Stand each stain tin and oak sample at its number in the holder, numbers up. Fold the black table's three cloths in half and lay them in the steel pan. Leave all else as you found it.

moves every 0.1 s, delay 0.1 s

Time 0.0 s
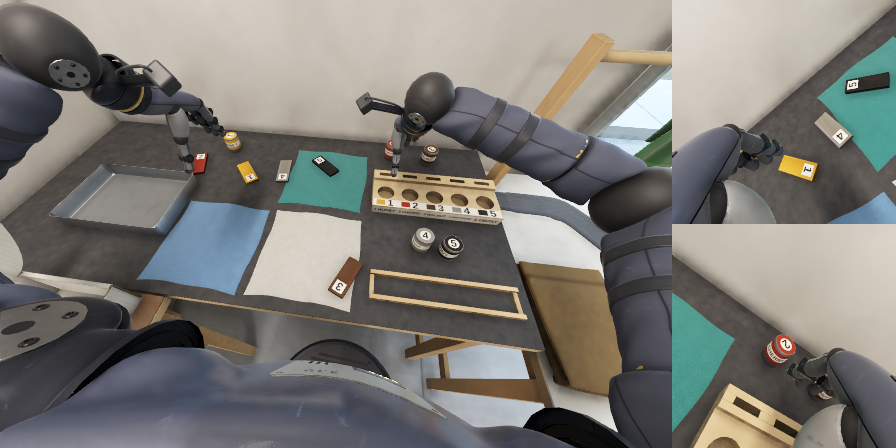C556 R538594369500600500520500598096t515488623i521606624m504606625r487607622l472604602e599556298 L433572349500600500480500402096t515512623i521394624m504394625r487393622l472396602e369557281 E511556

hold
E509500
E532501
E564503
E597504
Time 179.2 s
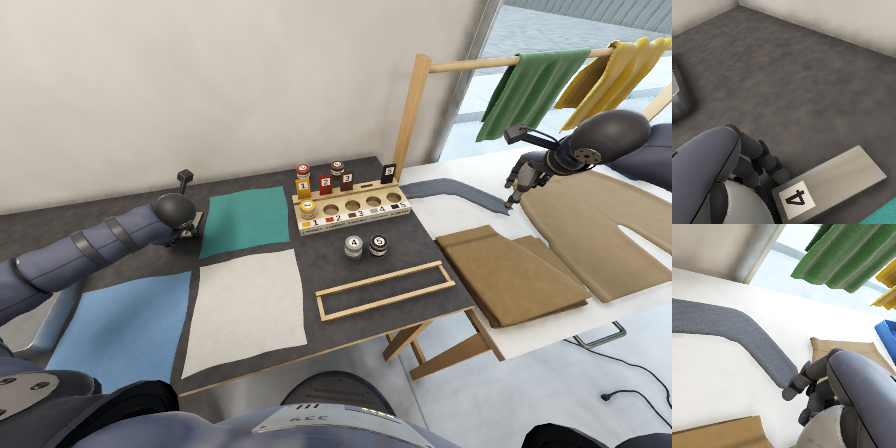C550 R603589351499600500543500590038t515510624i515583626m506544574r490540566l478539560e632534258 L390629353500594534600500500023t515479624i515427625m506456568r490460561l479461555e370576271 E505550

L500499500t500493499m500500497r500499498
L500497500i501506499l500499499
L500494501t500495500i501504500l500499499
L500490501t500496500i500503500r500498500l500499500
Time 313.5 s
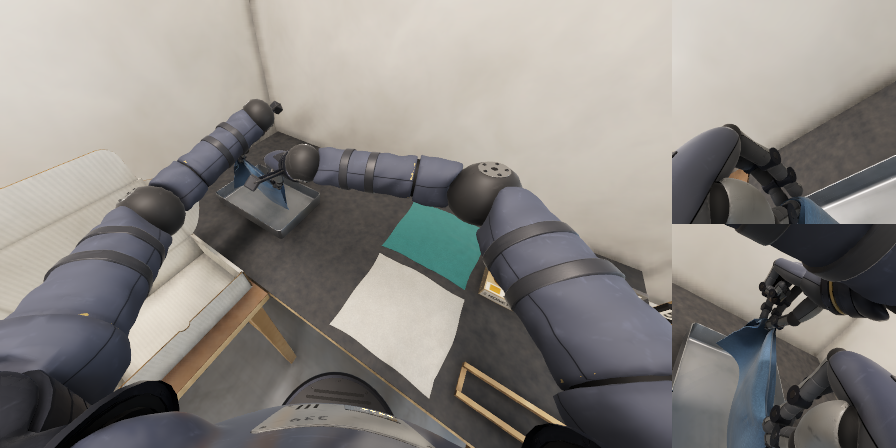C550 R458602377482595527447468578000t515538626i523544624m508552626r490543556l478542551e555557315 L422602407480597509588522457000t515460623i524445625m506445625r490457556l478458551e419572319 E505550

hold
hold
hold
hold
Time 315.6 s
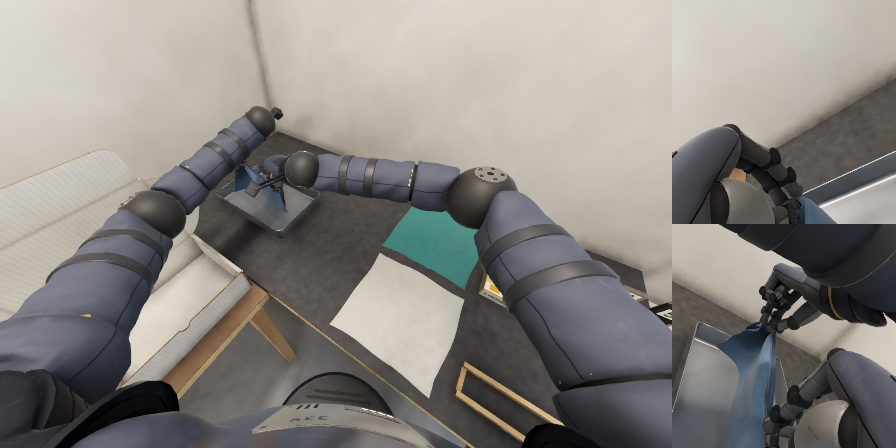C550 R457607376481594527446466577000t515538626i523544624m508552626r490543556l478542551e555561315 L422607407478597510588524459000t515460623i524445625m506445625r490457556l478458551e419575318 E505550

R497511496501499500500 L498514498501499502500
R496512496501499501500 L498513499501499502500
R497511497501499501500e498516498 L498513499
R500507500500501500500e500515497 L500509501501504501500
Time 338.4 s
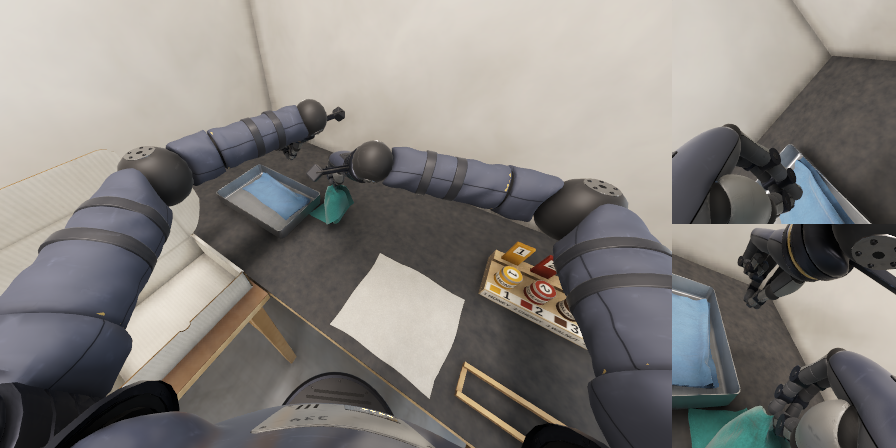C550 R500600371490597522471476593000t515552621i524562625m506563623r490543555l478542551e588560308 L466600405485598512560519422000t513450622i523447624m506442625r490457556l478458551e429556324 E505550

Lt503503500i501497501m499500500
Lt503503500r500500501l500500501
Lr500501503l501501503
Lr500502504l501502504
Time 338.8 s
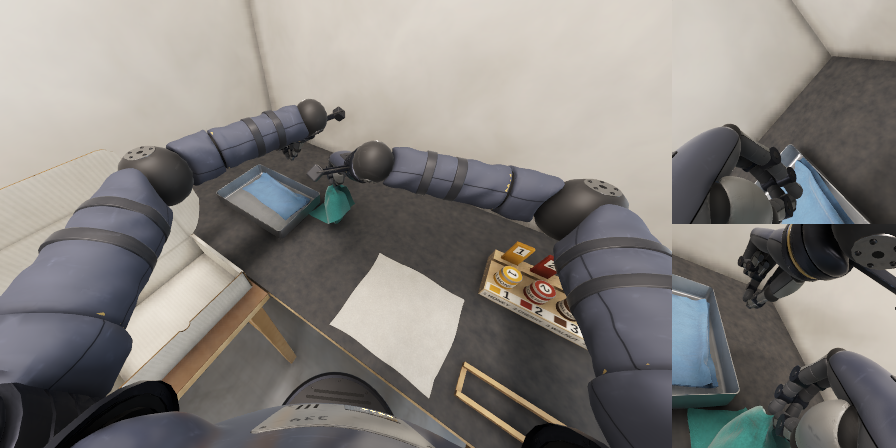C550 R500600371490597522471476593000t515552621i524562625m506563623r490543555l478542551e588560308 L466600405485598512560519422000t514453622i524445625m505442625r490457555l478458550e429556324 E505550

Lt502494498i499503499m500503499r500501504
Lt503486495i498507498m500507497r500501502
Lt501504502i500503501m501503501r500502507l500502506
Li500503501m501503501
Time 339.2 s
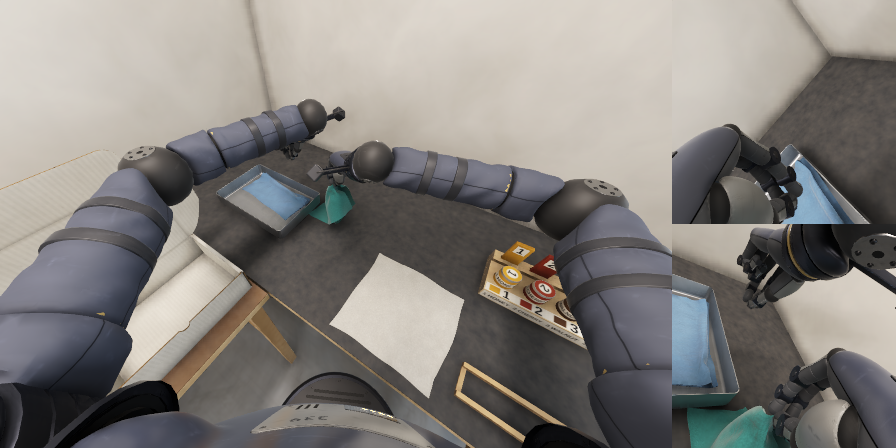C550 R500600371489597522471476593000t515552621i524562625m506563623r490543555l478542551e588560308 L466600405485598512560519422000t515451622i524445625m506444624r490459560l479460554e429556324 E505550

Li500504500m500503501l500501505
Lt501501500m500501499
Lt501497499i499504499m500502499r500499499l501499499
Lr500500498l501499498
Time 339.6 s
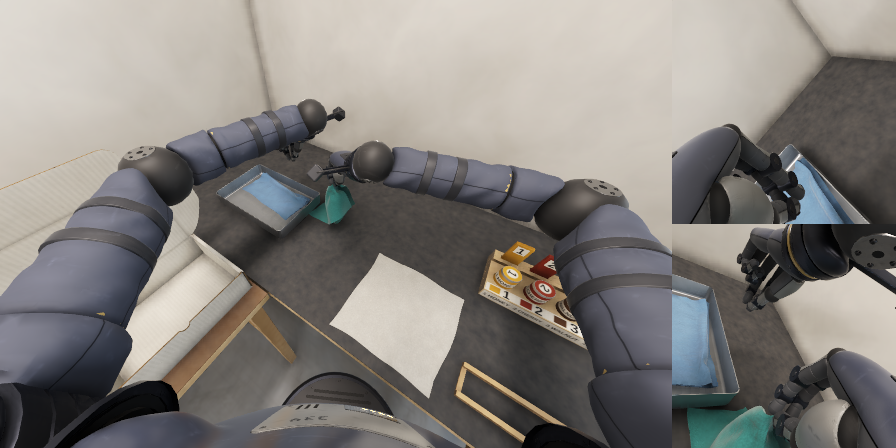C550 R500600371489597522471476593000t515552621i524562625m506563623r490543555l478542551e588560308 L466600405485598512560519422000t515456624i524448626m506446625r490460566l478461560e429556324 E505550

Li499503499r500500497l501500497
Lr500500497l500500497
hold
Lr500499498l500499499
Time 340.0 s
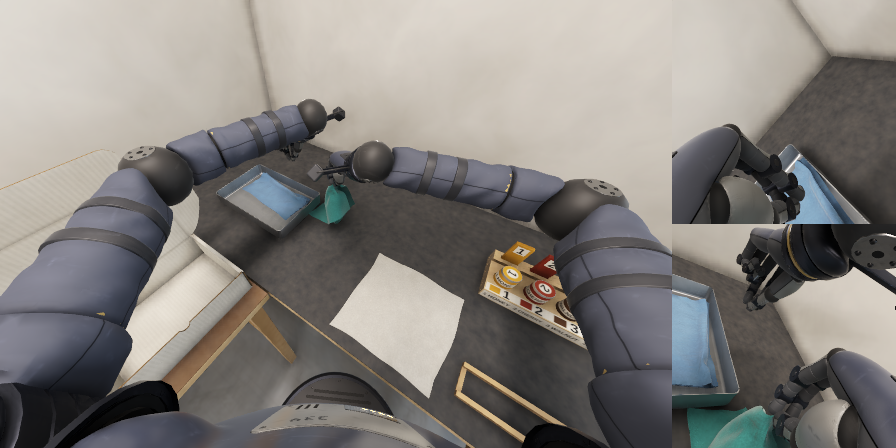C550 R500600371489597522471476593000t515552621i524562625m506563623r490543555l478542551e588560308 L466600405485598512560519422000t515456624i524449626m506447625r490460562l479461556e429556324 E505550

Ll500499499
hold
hold
hold
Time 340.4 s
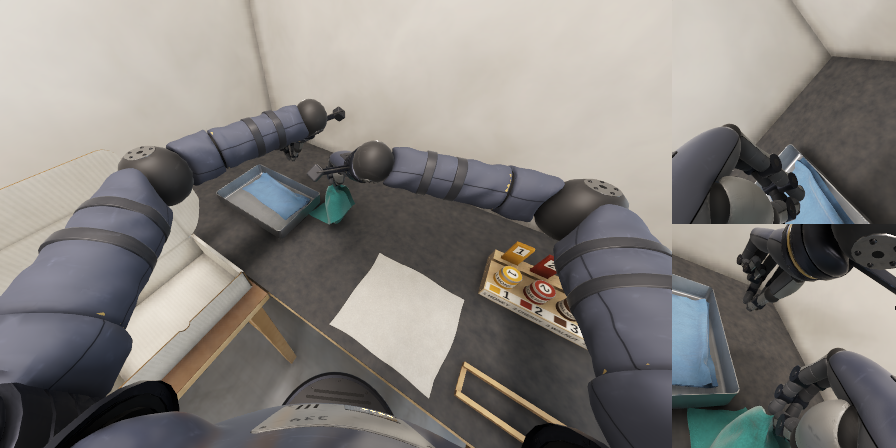C550 R500600371489597522471476593000t515552621i524562625m506563623r490543555l478542551e588560308 L466600405485598512560519422000t515456624i524449626m506447625r490459561l479460555e429556324 E505550

hold
hold
hold
hold
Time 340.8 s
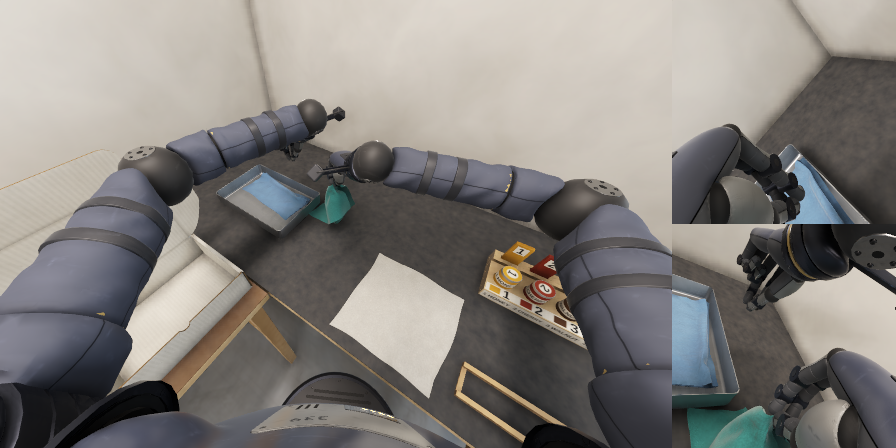C550 R500600371489597522471476593000t515552621i524562625m506563623r490543555l478542551e588560308 L466600405485598512560519422000t515456624i524449626m506447625r490459561l479460555e429556324 E505550

hold
hold
hold
hold
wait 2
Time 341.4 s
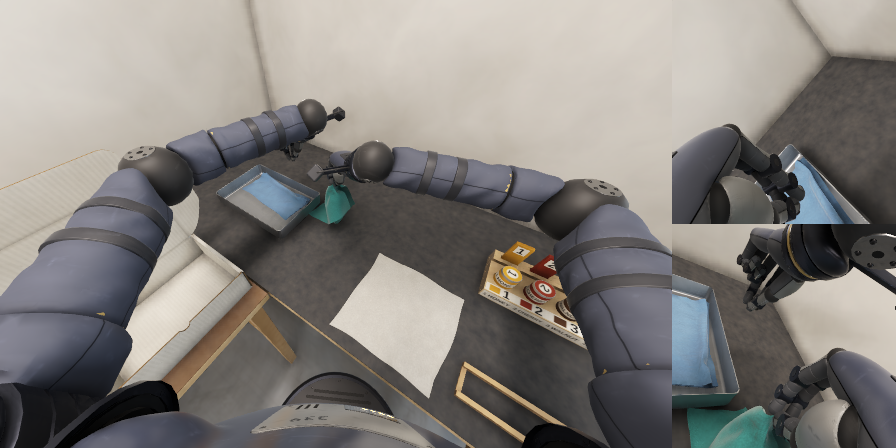C550 R500600371489597522471476593000t515552621i524562625m506563623r490543555l478542551e588560308 L466600405485598512560519422000t515456624i524449626m506447625r490459561l479460555e429556324 E505550

hold
hold
R501500500
R503502499500501500500 L502500499500502500500
R506505499499502500500 L505501499499503500500
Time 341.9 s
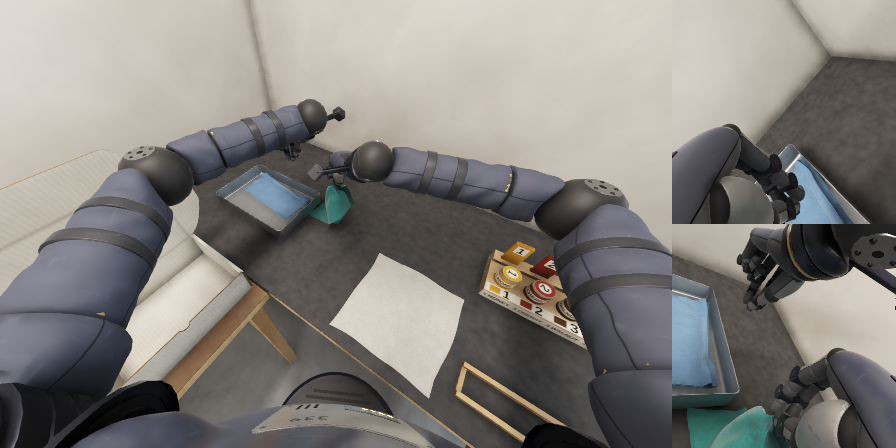C550 R500600372489597522471476593000t515552621i524562625m506563623r490543555l478542551e588560308 L466600405485598512559519422000t515456624i524449626m506447625r490459561l479460555e429556324 E505550

R510508499498503500500 L508502499499504499500t501500499i499500499m500500499r500500501l500501501
R513510499498504500500 L510502499499506499500t501504500i500498500m500498500r500500502l500500502
R516512498498504499500 L511503499499507499500t501509500i500492500m500495500r500502503l500500502
R517513498498504499500 L511503498498508499500t501507501i501495500m500496501r500501503l500500502
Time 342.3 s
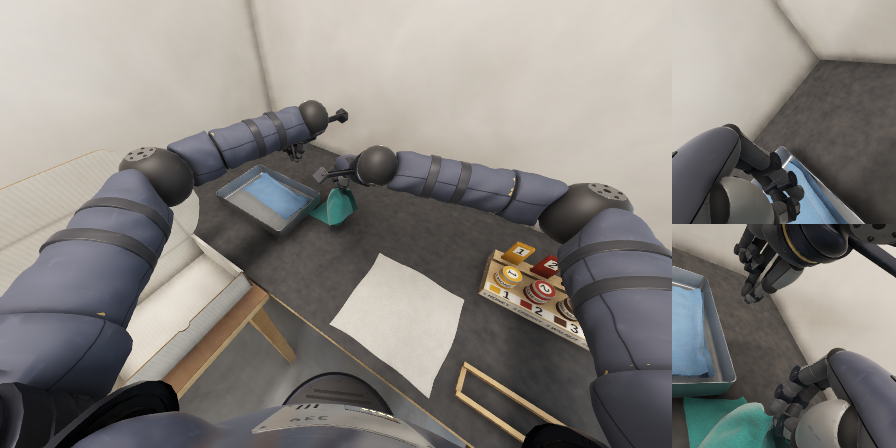C550 R505603371491598520476478595000t515552621i524562625m506563623r490543555l478542551e591562306 L470601405487598512553517417000t515458623i524447626m506446625r490459562l478460556e429557324 E505550

R516513498498505500500 L512503498498508499500t500508501i500493500m500494501l500500502
R517514498498505500500 L511503498499508499500m500496500r500500502
R517514498498505499500 L512503498499508499500t499505500i499495500m500495500r500499502l500500501
R517513499497505499500 L512503499498508499500l501501501
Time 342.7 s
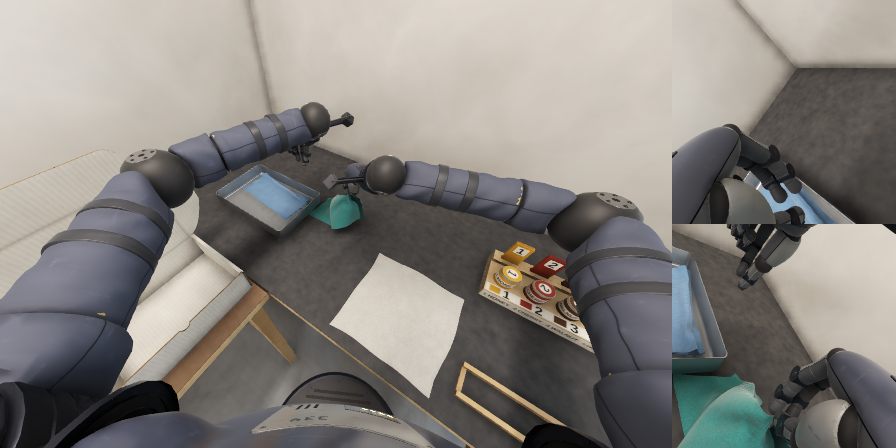C550 R513610370493598518483481597000t515552621i524562625m506563623r490543555l478542551e595564304 L475602404489599511543514411012t516467624i524440626m506439625r491460565l478460558e428558324 E505550

R516513499497505499500 L513503499498508499500t499504500i500496500m500496500
R517513498498505499500 L511503498499508499500t500504500i500497500m500497500
R517513498498505500500 L512503498499508499500t500504500i500496500m500496500
R517513498498504500500 L512503498498508499500t500504500i500497500m500497500
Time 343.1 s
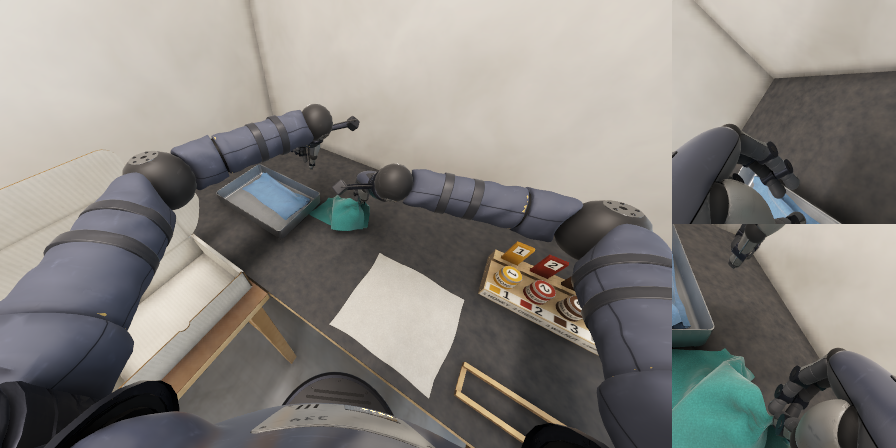C550 R520615369495599514490485598000t515552621i524562625m506563623r490543555l478542551e598566302 L480603403492599510532512406021t515471624i524435626m506435625r491460566l479461559e429559324 E505550

R517513499498504499500 L512503498498508499500t500504500i500496500m500496500
R517513498498505499500 L512503499499508499500i500497500m500497500
R517513498498505500500 L512502499499508499500t500504500i500496500m500496500e502497501
R517513498498505500500 L512503498498508499500t500504500i500497500m500497500
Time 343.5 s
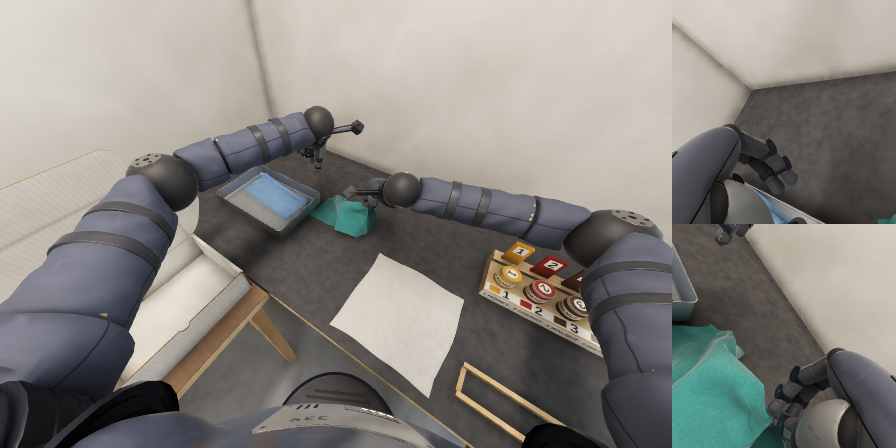C550 R528621368496599512497488599000t515553621i524562625m506563623r490543555l478542551e602568299 L486605403494600508520509402030t515475624i524431626m506431625r491460566l479461559e430559324 E505550

R517513498497505499500 L513503498498508499500t500504500i500496500m500497500
R518513498497505499500 L513504498498508499500t500503500i500497500m500497500
R518512499498505500500 L513504498499508499500t500503500i500497500m500497500
R518510499498505500500 L515504497499508499500t500503500i500497500m500496500
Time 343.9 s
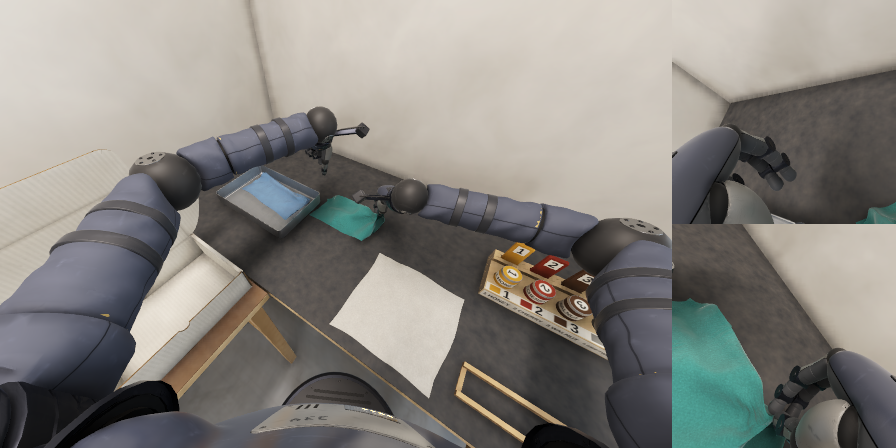C550 R535627367498600508504492600000t515553621i524562625m506563623r490543555l478542551e605570296 L491606402496600506508506401038t515479624i524427626m507427625r491460566l479461559e431559324 E505550

R519509498498505499500 L516505496498508499500t500504500i500497500
R519509497498505499500 L517506496498508499500i500497500m500497500
R519509497498504499500 L518507495499508499500t500503500i500497500m500497500
R520508498498504500500 L519507495499507499500t500503500i500497500m500497500
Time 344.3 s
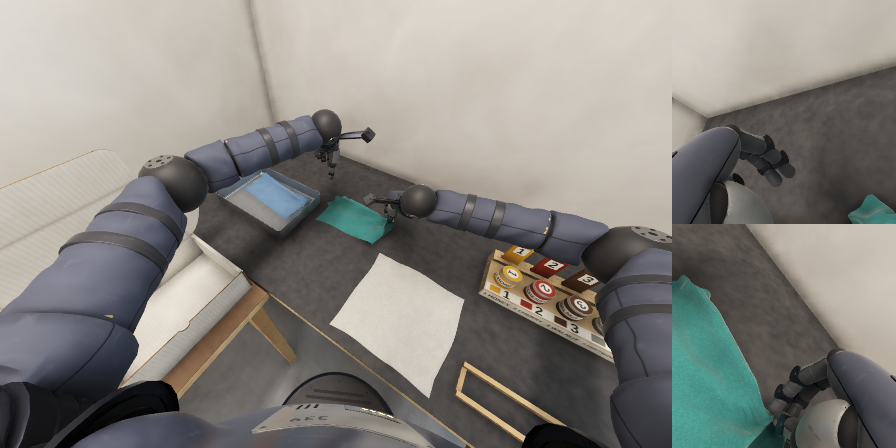C550 R544631366499600505512495599000t515553621i524562625m506563623r490543555l478542551e608571293 L499609400498600504496503400046t515483624i524423626m507423626r491460566l479461559e434561324 E505550

R520508498498505500500 L520507494498507499500t500504500i500497500m500497500
R520507497498505499500 L520507494498508499500i500497500m500497500
R519506497498504499500 L518507495499508500500t500503500i500497500
R516505498498504500500 L516506495499507499500t500503500i500497500m500498500
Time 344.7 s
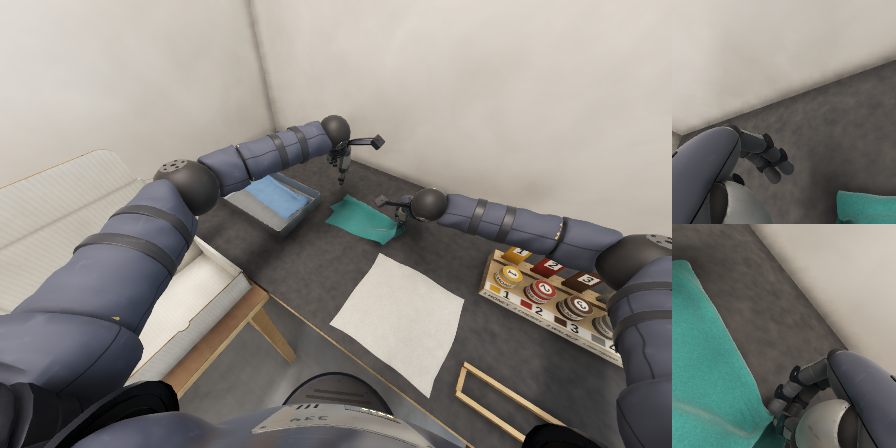C550 R552634365500600502518498598000t515553621i524562625m506563623r490543555l478542551e611571290 L507612398499600501484501401053t515487624i524419626m507419626r491460566l479461559e439563325 E505550

R513505498498503500500 L512505496499505499500m500498500
R509504498499502500500 L509504498499503499500
R505502499 L505502499500502500500
L502500499
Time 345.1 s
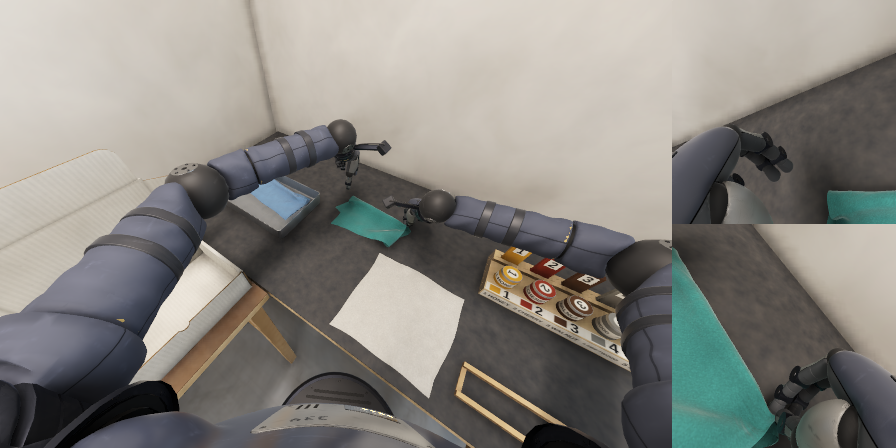C550 R558636364500600500522500597000t515555619i524561625m506562623r490543555l478542551e613571289 L512614396500600500478500403057t514489624i524417626m507417626r491460566l479461559e441564324 E505550

Rt502508496 Le499496500
hold
hold
L501505500500503500500
